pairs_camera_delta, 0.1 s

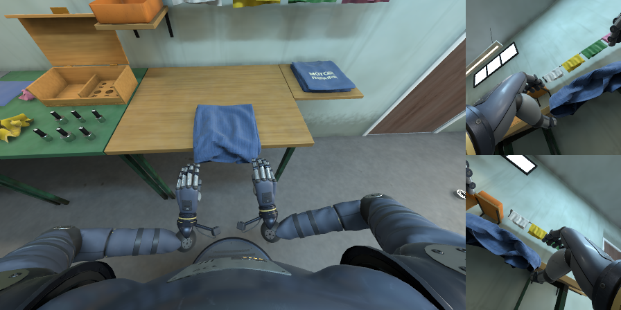R 84 57 604, -16 -67 72, -3 -73 -68, 78, tips 15 1 124, 21 93 126, 4 93 125, -13 94 121, -27 92 108. L -133 76 590, 5 -69 73, -1 73 69, 78, tips 15 0 124, 21 -93 126, 4 -93 125, -13 -94 122, -28 -94 107. Base. Head -3 54. Camera 1317, 0 -58 -81

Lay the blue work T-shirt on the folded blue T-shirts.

R: position x=+0 y=-3 z=+5 rotation rx=+0.5 ry=+0.0 rz=+0.0 grip=+8 thumb thumb_x=+0 thumb_y=-4 thumb_z=+0 index index_x=+0 index_y=+3 index_z=+0 middle middle_x=+0 middle_y=+4 middle_z=+0 ring ring_x=+0 ring_y=+3 ring_z=+1 little little_x=-1 little_y=+6 little_z=-3 | L: position x=+0 y=-3 z=+6 rotation rx=+0.5 ry=+0.0 rz=+0.0 grip=+7 thumb thumb_x=+0 thumb_y=+4 thumb_z=+0 index index_x=+0 index_y=-3 index_z=+0 middle middle_x=+0 middle_y=-4 middle_z=+0 ring ring_x=+0 ring_y=-3 ring_z=+0 little little_x=+0 little_y=-3 little_z=-1 | base forward=+0 left=+0 turn_left=+0.0 | head pan=+0.1 tilt=+0.0
